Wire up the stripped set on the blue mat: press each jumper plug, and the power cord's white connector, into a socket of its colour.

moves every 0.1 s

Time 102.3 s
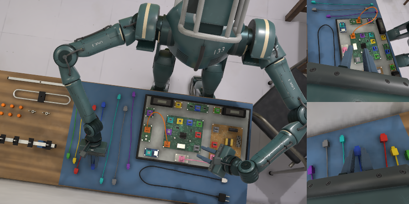C578 R431849248491572431401500513017e414774349 L541806261438570534548500588025e633777291

R499518494499500500500
R499513497
R500508499
hold
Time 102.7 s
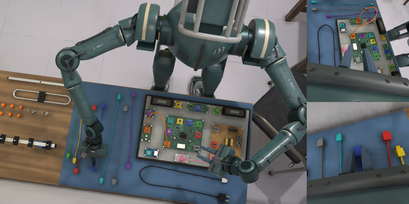C578 R431854247491571430401500513017e415777346 L541806261438570534548500588025e633777291

hold
hold
R500501500500500500512
hold
hold
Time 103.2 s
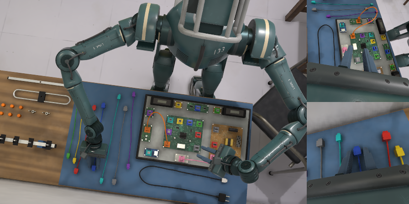C578 R430854247490571430401500514029e415778346 L541806261438570534548500588025e633777291

hold
hold
hold
R501496503
R502487510
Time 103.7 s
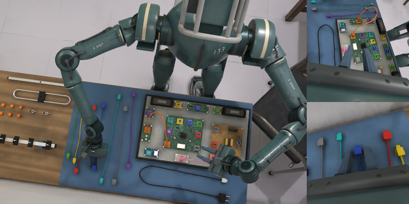C578 R431853248491571430401500513029e415777346 L541806261438570534548500588025e633777291

R504475515501500500500
R509465517502500500500e493482518 Le500501500
R518462506503500499500
R527466488505499499500
